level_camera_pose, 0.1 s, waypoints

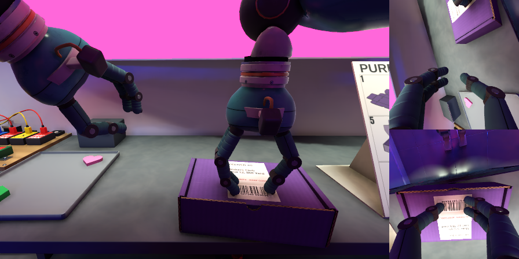R 89 166 258, -1 100 0, -99 -1 13, 36, tips 0 -27 145, 12 27 147, -12 26 146. L -117 72 308, 39 67 63, -36 74 -57, 22, tips 0 20 146, 12 -19 147, -12 -19 146. Base. Head 0 17. Camera 248, 0 30 96, 100 0 0
R522542314499600500401499513036t500500500i500500500m500500500 L471518327539567563464574443022t500500500i500500500m500500500 B500500500 E500500

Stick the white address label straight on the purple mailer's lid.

R522540314500600500401500513036i500499500m500501500 L471519327539567563464574443021 E499500
